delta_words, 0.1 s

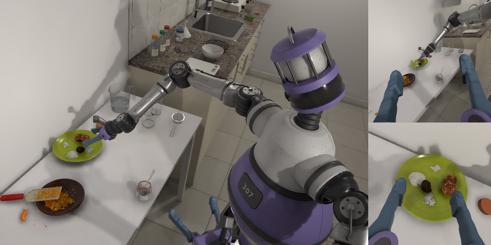R -313 954 1058, -78 61 14, 18 0 98, 80. L 104 647 481, -39 7 92, 92 -3 39, 100. Camera 1067, 8 61 79, 99 -12 0

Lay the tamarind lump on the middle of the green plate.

R right 31 up 26 near 5 tipaway 0 L right 0 tipaway 0
